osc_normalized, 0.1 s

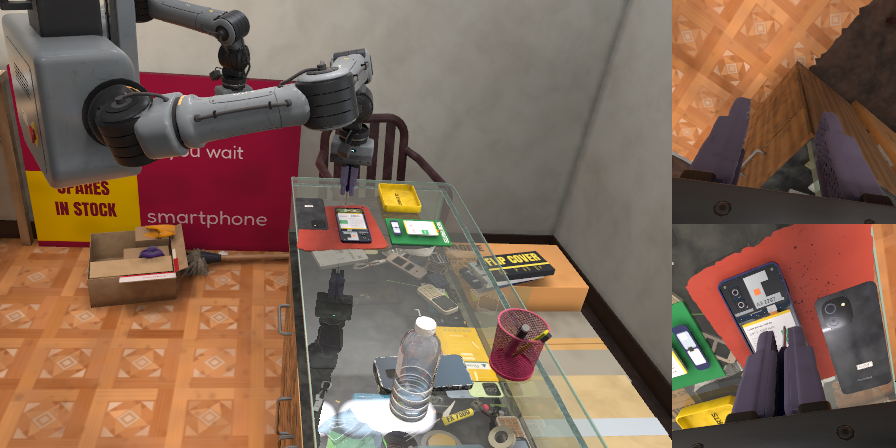R 528 -239 1086, 0 0 -100, -79 61 0, 9. L 471 250 1062, 0 0 -100, 100 0 0, 50. Base. Camera -260 -1246 1723, 52 69 -50, 82 -56 9

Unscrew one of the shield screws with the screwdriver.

[0.000, 0.000, 0.000, 0.000, 0.000, 0.000, 1.00, 0.000, 0.000, 0.000, 0.000, 0.000, 0.000, -0.07, 0.000, 0.000, 0.000]
